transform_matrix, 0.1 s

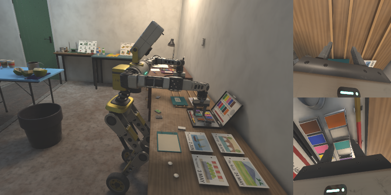R 529 -21 23, 0 0 -100, -98 -19 0, 54. L 338 402 97, 1 0 -100, 100 4 1, 60. Base. Camera 402 -1204 596, -21 90 -38, 97 24 4
right matrix: 0.191 -0.981 0.002 0.529 -0.981 -0.192 -0.001 -0.021 0.002 -0.002 -1.000 0.023; gripper: 0.054
left matrix: -0.036 0.999 0.005 0.338 0.999 0.036 0.001 0.402 0.001 0.005 -1.000 0.097; gripper: 0.060
base: 0.000 0.000 0.000

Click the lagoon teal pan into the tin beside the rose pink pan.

right matrix: 0.193 -0.981 0.003 0.529 -0.981 -0.193 -0.002 -0.021 0.002 -0.003 -1.000 0.024; gripper: 0.061
left matrix: -0.036 0.999 0.006 0.338 0.999 0.036 0.000 0.402 0.000 0.006 -1.000 0.097
